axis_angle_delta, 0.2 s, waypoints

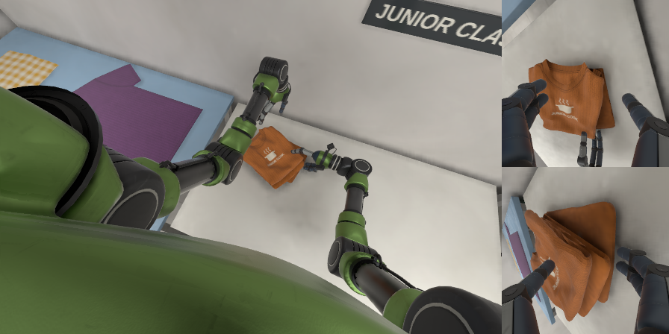R 550 -28 57, 14 67 -73, -5 -73 -68, 90, tips 0 -54 145, 12 53 147, -12 53 147. L 647 158 162, -21 13 -97, 83 -51 -24, 109, tips 0 64 146, 12 -63 146, -12 -62 147. Base. Camera 90 22 883, 38 15 -91, 38 -93 0

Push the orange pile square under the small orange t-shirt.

right position: -0.2 -1.1 0.0; gripper: 9.0; thumb: 0.0 0.0 0.0; index: 0.0 0.0 0.0; middle: 0.0 0.0 0.0
left position: 0.0 -0.6 0.0; rotation: -0.02 -0.27 -0.96 3.9; gripper: 10.9; thumb: 0.0 0.0 0.0; index: 0.0 0.0 0.0; middle: 0.0 0.0 0.0
base: 0.0 0.0 0.0
